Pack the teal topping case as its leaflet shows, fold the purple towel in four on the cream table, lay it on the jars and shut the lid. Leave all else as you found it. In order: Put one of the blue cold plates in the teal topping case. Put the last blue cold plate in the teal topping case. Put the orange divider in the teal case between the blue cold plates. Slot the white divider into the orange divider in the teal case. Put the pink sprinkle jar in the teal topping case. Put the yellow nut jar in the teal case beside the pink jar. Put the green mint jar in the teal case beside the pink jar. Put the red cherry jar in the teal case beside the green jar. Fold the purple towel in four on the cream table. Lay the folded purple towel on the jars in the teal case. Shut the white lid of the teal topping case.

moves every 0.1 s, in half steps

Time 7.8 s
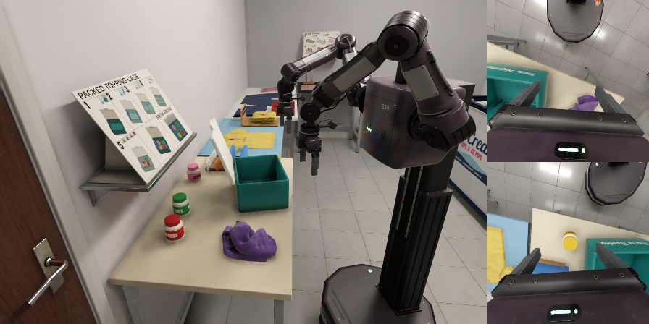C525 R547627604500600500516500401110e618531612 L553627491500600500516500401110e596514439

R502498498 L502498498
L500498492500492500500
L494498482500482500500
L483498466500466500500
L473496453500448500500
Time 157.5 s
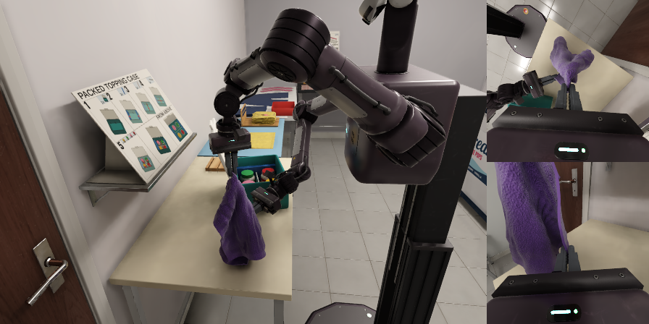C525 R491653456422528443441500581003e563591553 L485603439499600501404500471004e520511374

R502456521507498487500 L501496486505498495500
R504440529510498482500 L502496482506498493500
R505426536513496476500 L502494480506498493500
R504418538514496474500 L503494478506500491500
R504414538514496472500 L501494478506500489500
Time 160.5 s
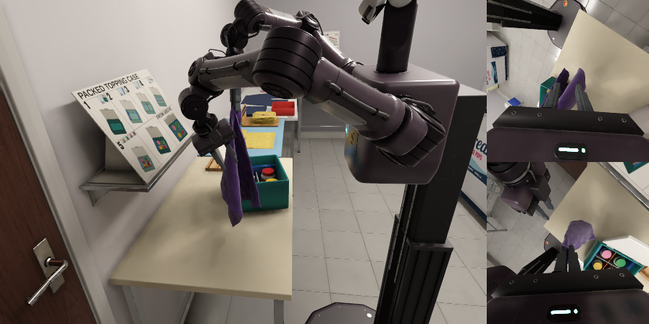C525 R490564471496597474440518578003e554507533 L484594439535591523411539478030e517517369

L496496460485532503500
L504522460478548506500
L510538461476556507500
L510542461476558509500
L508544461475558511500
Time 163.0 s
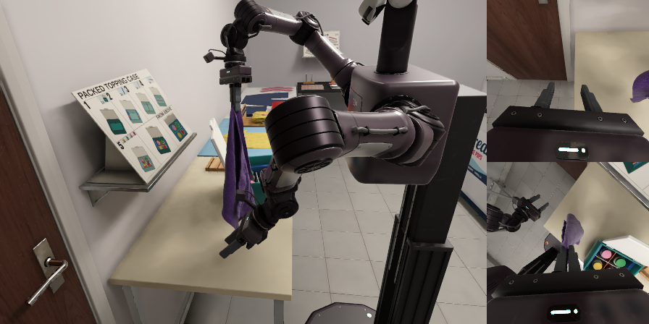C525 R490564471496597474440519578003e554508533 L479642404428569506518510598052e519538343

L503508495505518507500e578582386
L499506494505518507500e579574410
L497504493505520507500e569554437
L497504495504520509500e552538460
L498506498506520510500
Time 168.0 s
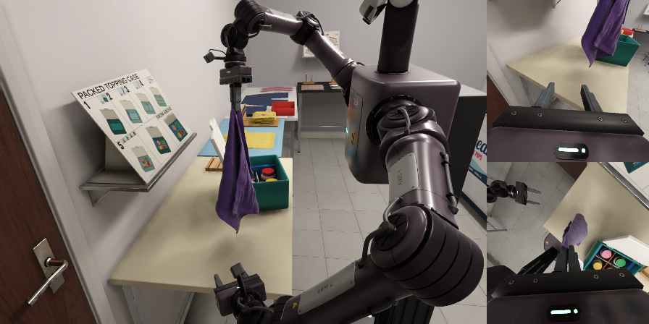C525 R490564471496597474440518578003e554508533 L480652392466531589593500536052e550567315

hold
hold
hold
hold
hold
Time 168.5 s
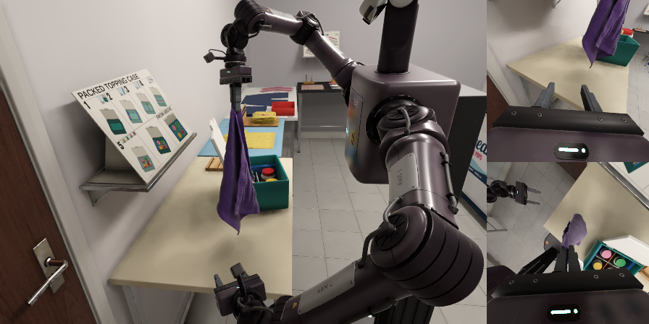C525 R490564471496597474440518578003e554508533 L480652392466531589593500536052e550567315

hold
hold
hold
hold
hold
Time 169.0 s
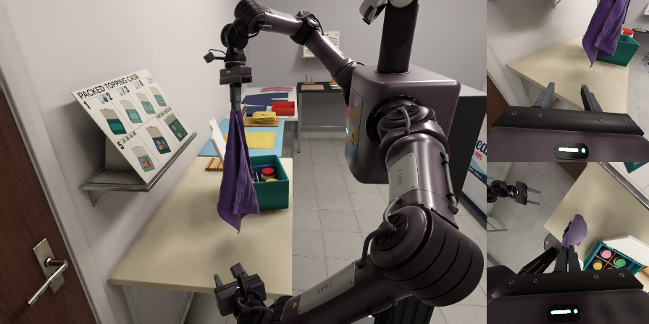C525 R490564471496597474440518578003e554508533 L480652392466531589593500536052e550567315

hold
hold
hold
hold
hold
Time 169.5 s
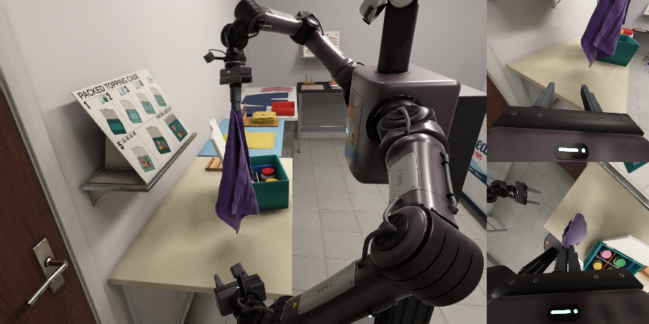C525 R490564471496597474440518578003e554508533 L480652392466531589593500536052e550567315

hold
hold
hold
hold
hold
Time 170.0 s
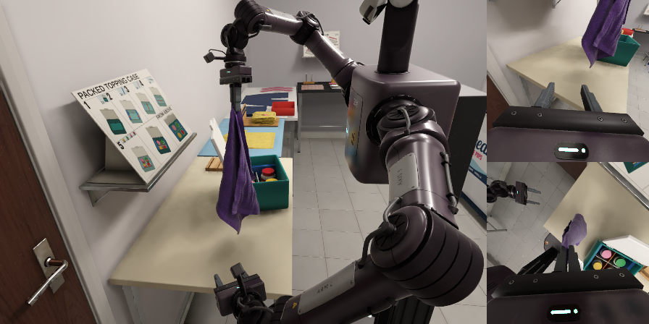C525 R490564471496597474440518578003e554508533 L480652392466531589593500536052e550567315

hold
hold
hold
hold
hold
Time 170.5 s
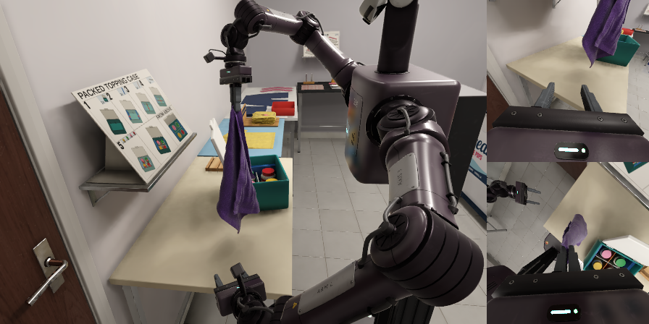C525 R490564471496597474440518578003e554508533 L480652392466531589593500536052e550567315

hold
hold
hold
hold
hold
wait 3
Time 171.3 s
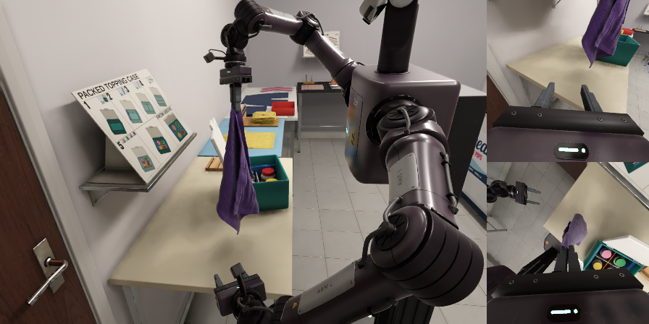C525 R490564471496597474440518578003e554508533 L480652392466531589593500536052e550567315

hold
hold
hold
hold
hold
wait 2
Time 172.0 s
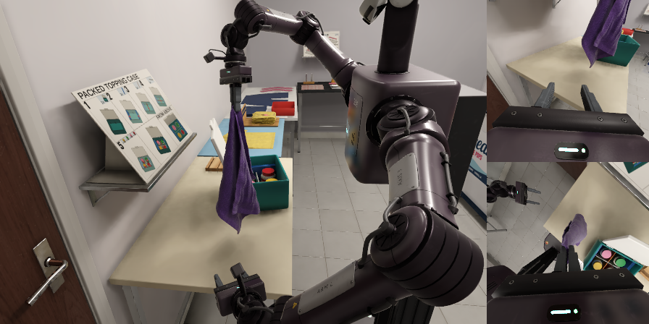C525 R490564471496597474440518578003e554508533 L480652392466531589593500536052e550567315

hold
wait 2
R504498501500496500500
R504498501500490500500e501488486
R503498503498480500500e507480479
R503498503498470500500e508476473
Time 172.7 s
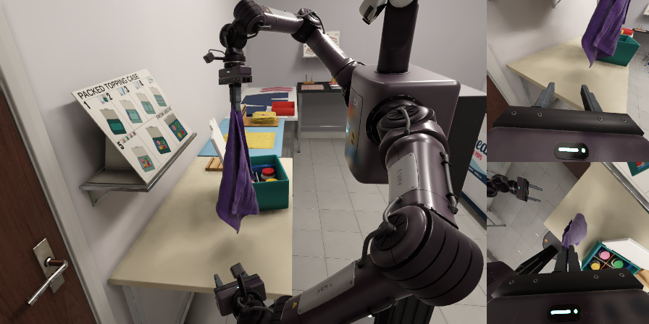C525 R490564471498597474434518573003e555505531 L480652392466531589593500536052e550567315

R504500501500462500500e508470465
R504500501500458500500
R503498503500456500500
R503498503500456502500 L501498504500502500500
R503500503500462502500 L505496515500506500500
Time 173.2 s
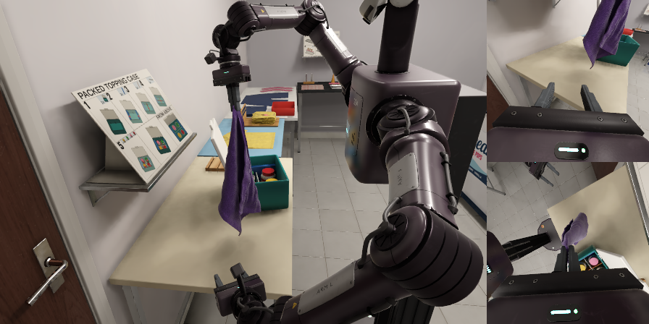C525 R490564471508597476412518543003e556499523 L480652392466531589593499536052e550567316

R503502503500468500500 L510496531500512500500
R503506503500478500500 L515498552500520500500
R504514501500486500500 L518498569502528500500
R503526503 L520498578502530500500
R503532505498498500500 L521498582502532500500
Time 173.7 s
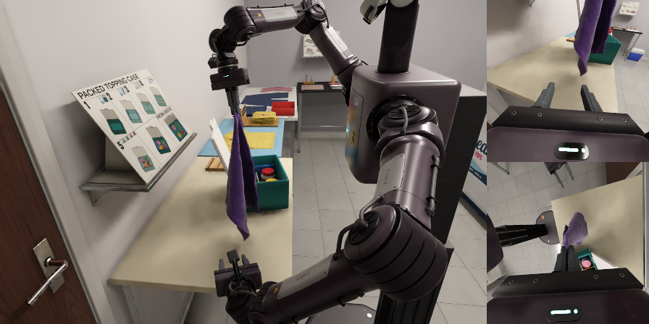C525 R490567471513597478405518526003e555499519 L484652406485530594599499516052e542569320

R503532503 L522498580502532500500
R504532501 L522498578502532500500
R504526501 L522498578502532500500
R504518501 L522498578502532500500
R504510501 L522498576502532500500
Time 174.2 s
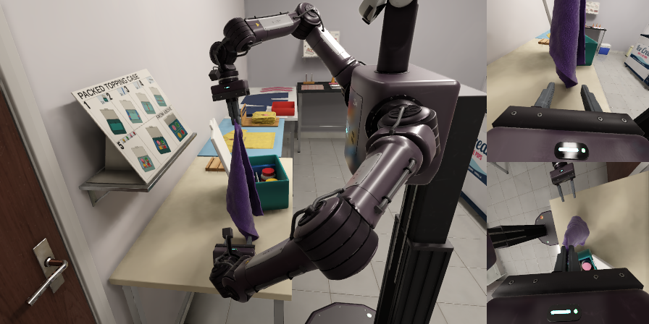C525 R490575471513597477405519526003e552502523 L489652428514527595599499485052e528573332

L521498572502530500500
L515498552500522500500
L511498533500514500500
L509498516
L505500505500502500500
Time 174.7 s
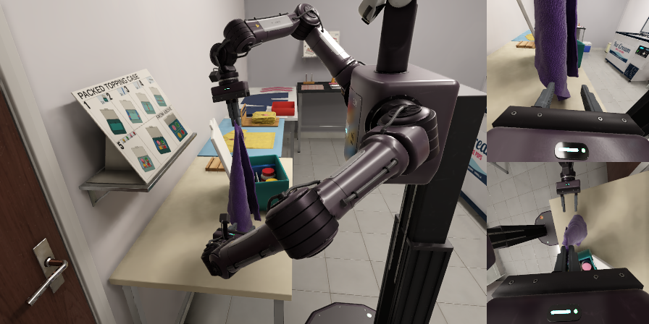C525 R490576472513597477405519526003e552503524 L492652441532526591595499467052e519574342

hold
hold
hold
hold
hold
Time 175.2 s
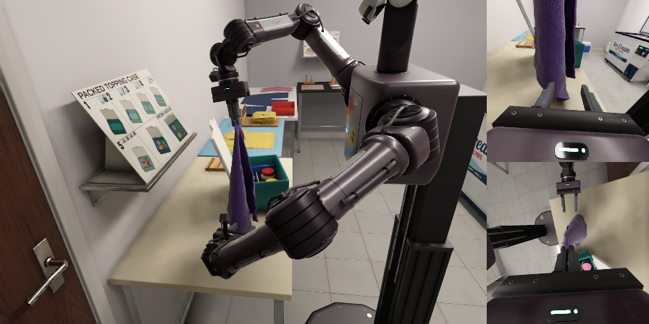C525 R490576472513597477405519526003e552503524 L492652441532526591594499467052e519575343

hold
hold
hold
hold
hold
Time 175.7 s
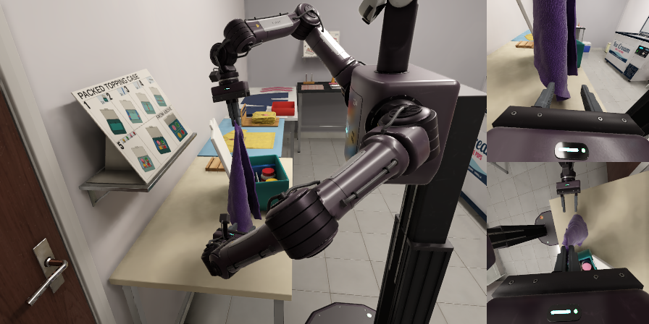C525 R490576471513597477405519526003e552503524 L493652441532526591594499467052e519575343

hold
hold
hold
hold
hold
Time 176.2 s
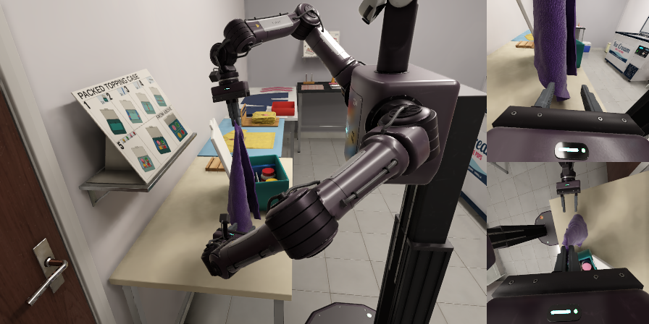C525 R490576471513597477405519526003e552503524 L492652441532526591594499467052e519575343

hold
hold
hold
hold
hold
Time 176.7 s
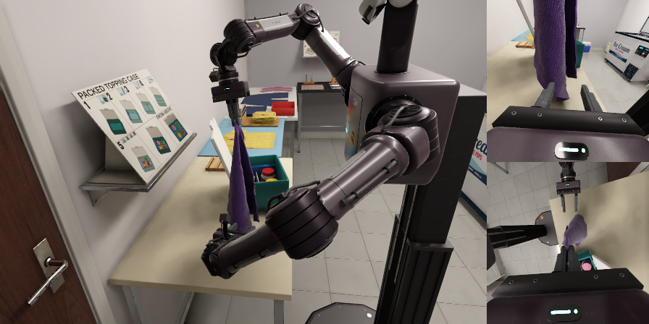C525 R490576471513597477405519526003e552503524 L492652441532526591594499467052e519575343

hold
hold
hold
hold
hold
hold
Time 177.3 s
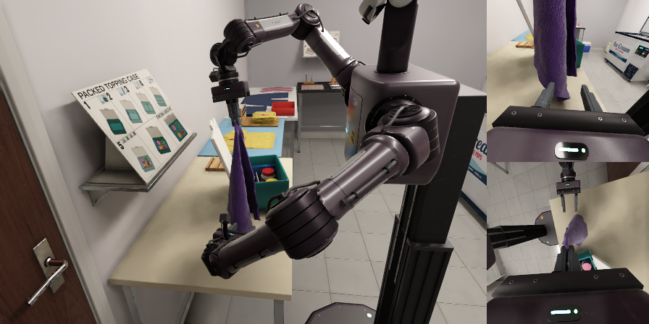C525 R490576471513597477405519526003e552503524 L492652441532526591594499467052e519575343

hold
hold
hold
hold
L512498503500490500486
L523500505500480500500
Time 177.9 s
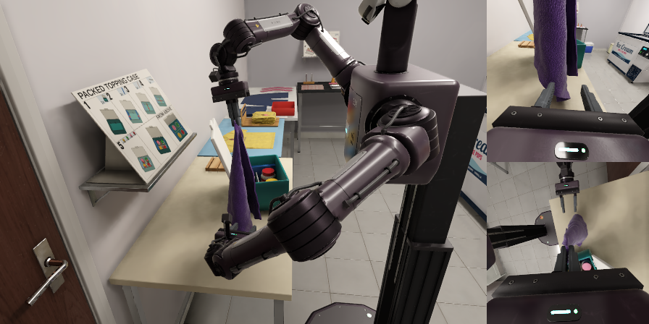C525 R490576472513597477405519526003e552503524 L494652441527526593596499472052e520575341

L537502508500468502500
L545502510502458502500
L547502512502452500500e543516460
L543502519500452500500
L535500526500452500500
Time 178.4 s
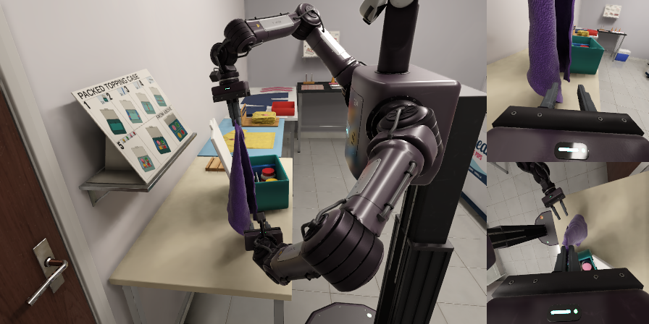C525 R490575471513597477405519526003e552503524 L505653445488526596599500512038e531577330

L528500533500452502500
L523500538500452502500
L519502543500456500500
L504506546500468500500
L490508545500484500500
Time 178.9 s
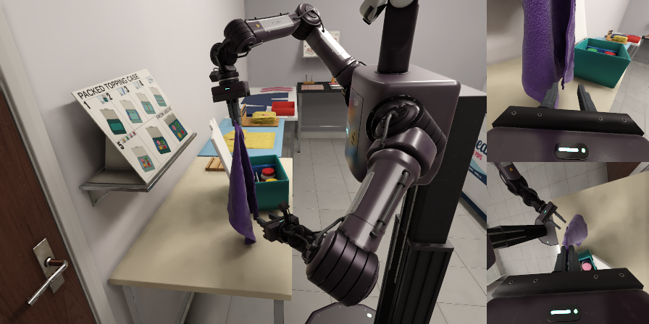C525 R490575472513597477405519526003e552503524 L508654456454526585588500548038e534591335

L483510541500494500500
L482510537
L485508532
L491506525500500500462e484506525
L495502513
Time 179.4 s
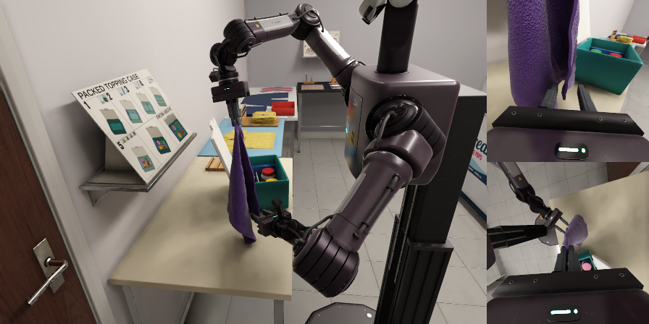C525 R490576472513597477405519526003e552503524 L504656464453526584587500549038e530597344

hold
hold
hold
hold
hold
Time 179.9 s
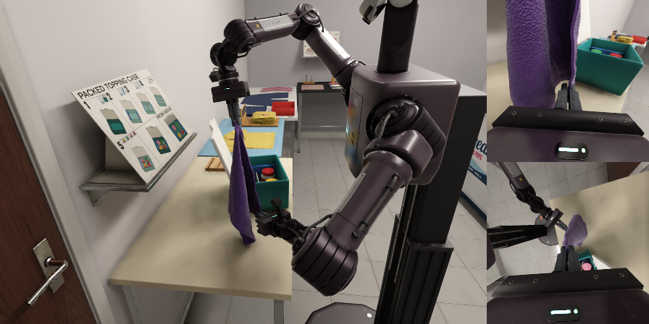C525 R490576472513597477405519526003e552503524 L504657464453526584587500549003e530597344

hold
hold
hold
L504502499
hold
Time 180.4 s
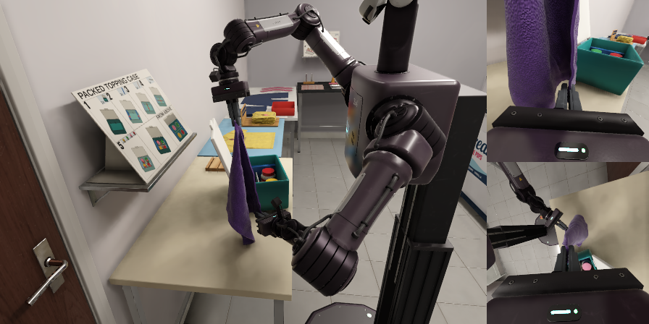C525 R490576472513597477405519526003e552503524 L504657464453526584587500549003e530597344

hold
hold
hold
hold
hold
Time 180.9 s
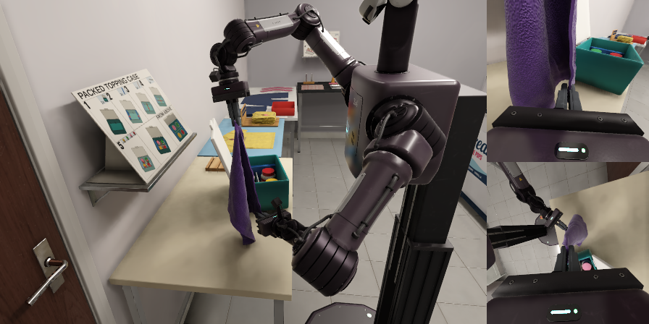C525 R490576472513597477405519526003e552503524 L504657464453526584587500549003e530597344

hold
hold
hold
hold
hold
hold
